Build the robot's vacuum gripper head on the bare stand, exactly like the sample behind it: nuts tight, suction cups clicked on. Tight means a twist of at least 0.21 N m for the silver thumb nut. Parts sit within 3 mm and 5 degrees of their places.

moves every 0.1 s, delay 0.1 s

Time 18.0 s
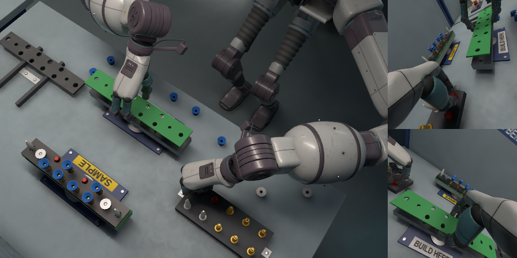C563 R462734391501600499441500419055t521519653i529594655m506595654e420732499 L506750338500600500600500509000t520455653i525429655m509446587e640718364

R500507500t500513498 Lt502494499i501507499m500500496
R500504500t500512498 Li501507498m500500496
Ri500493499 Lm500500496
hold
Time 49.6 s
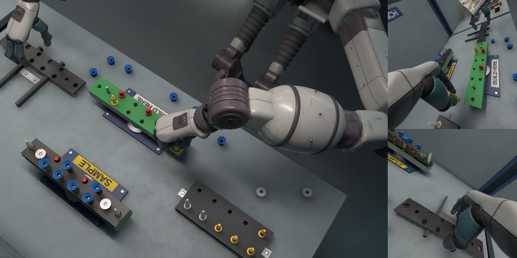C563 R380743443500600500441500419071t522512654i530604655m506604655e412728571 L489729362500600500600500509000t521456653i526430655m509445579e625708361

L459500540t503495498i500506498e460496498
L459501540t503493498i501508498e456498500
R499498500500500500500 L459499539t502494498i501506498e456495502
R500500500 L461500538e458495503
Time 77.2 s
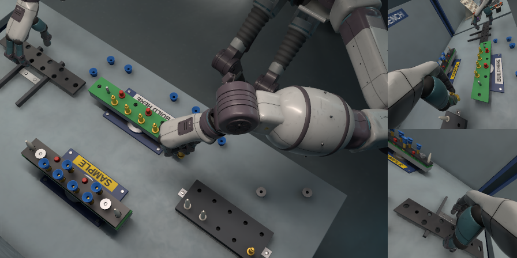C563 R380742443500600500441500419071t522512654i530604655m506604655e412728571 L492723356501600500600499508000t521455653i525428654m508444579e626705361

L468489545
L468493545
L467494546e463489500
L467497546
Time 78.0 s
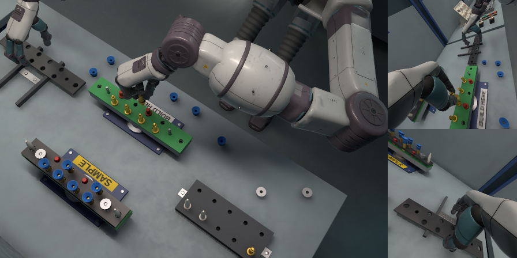C563 R380742443500600500441500419071t522512654i530604655m506604655e412728571 L466721394501600500600499508000t521455653i525428654m508444579e597700361

L489527517
L494519508
L498509502
hold
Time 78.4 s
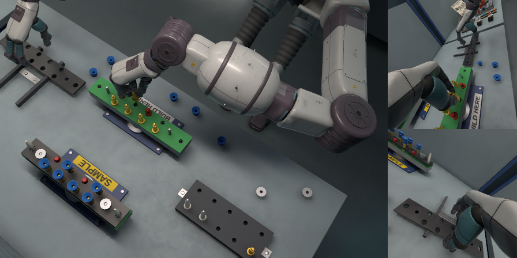C563 R380742443500600500441500419071t522512654i530604655m506604655e412728571 L461731400500600500600500509000t521455653i525428654m508444579e591704361

L501501500
hold
hold
hold
L500500500499500501500
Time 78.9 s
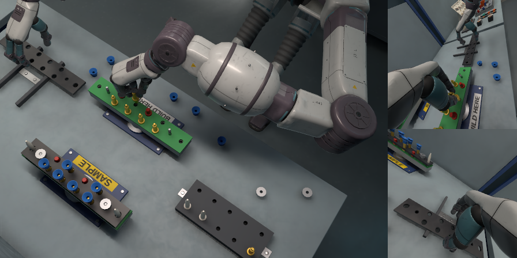C563 R380742443500600500441500419071t522512654i530604655m506604655e412728571 L461732400500600500600500509000t521455653i525428654m508444579e591705361

L500501499499500503500
L500502499499500504500
L499503498499500503500
L497506498499500502500
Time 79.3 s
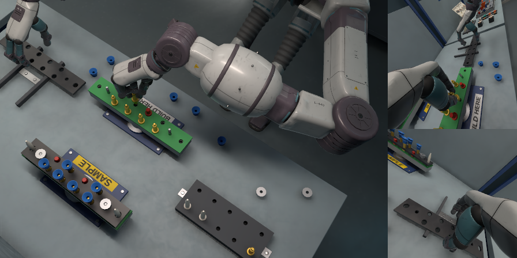C563 R380742443500600500441500419071t522512654i530604655m506604655e412728571 L461732400496600499599504509000t521455653i525428654m508444579e593706361

L496509497
L498511498
L500510500
L501514501
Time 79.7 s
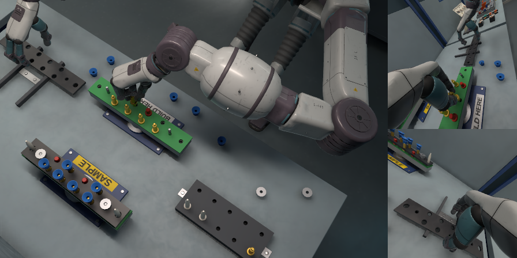C563 R380742444500600500441500419071t522512654i530604655m506604655e412728571 L460734399494600498599506509000t521454652i525428654m508444579e593708361

L500517500t502490497i501510497m500500499
L499512499500501499500t501497499i500504499m500500499
Lt501500500i500499500m500500501
L500506499t501500500m500500501
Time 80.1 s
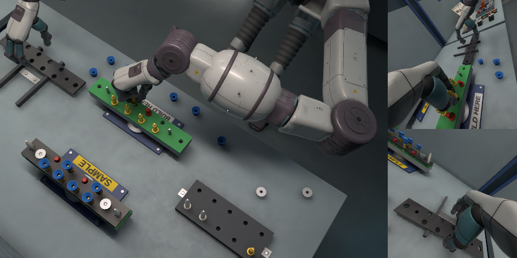C563 R380742444500600500441500419071t522512654i530604655m506604655e412728571 L460737399495600498599506508000t521456653i524428654m509444579e594710361

Lt501500500i500498500
Lt500500499
L500504499500499500500t500501500i500498500
Lt500505500i499495500m500500502
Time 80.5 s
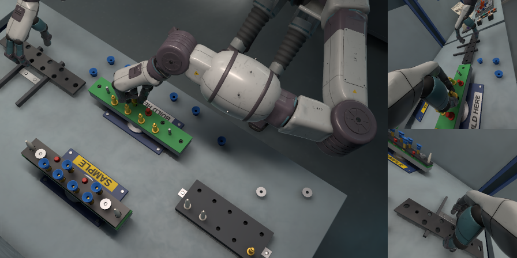C563 R380742443500600500441500419071t522512654i530604655m506604655e412728571 L460738399495600498600505509004t521459653i524424655m509444580e594710361

L499501500500500500500t500506500i499493500m500499505
Lt500507500m500501508
Lt500503500i499498500m500501504
Li500501500m500503506
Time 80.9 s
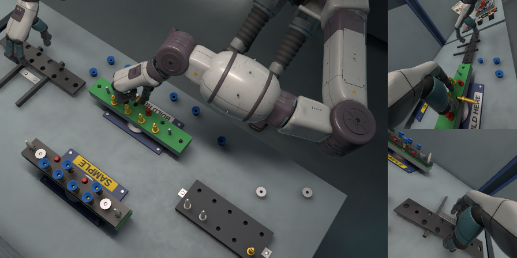C563 R380742443500600500441500419071t522512654i530604655m506604655e412728571 L460739399495600498599505509014t521465653i523418655m509445586e593710361

Lt500499500m500501505
Lm500500506
Lm500499503
Lm500499502
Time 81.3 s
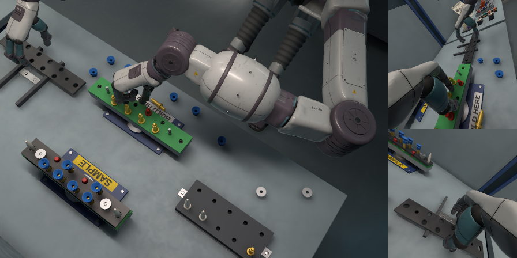C563 R380742443500600500441500419071t522512654i530604655m506604655e412728571 L460739399495600498599505509012t521465653i523419655m509446592e593710361

hold
hold
hold
hold
